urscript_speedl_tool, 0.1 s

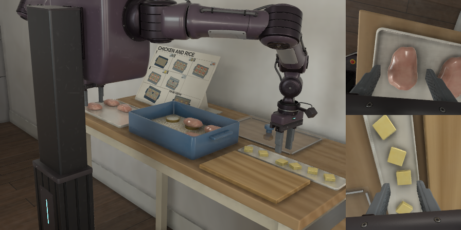R 374 498 1194, 0 100 0, -78 0 -63, 44. L -353 522 1747, 0 100 0, 65 0 76, 76. Base. Camera 560, 1 31 95, 100 -2 0

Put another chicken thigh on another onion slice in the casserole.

speedl(in_tool([0.000, 0.000, 0.000, 0.00, 0.00, 0.00]), a=5) # right
rq_move(152) # right
speedl(in_tool([-0.004, -0.001, 0.034, 0.02, -0.01, 0.00]), a=5) # left
rq_move(79) # left
set_base([0.000, 0.000, 0.00])
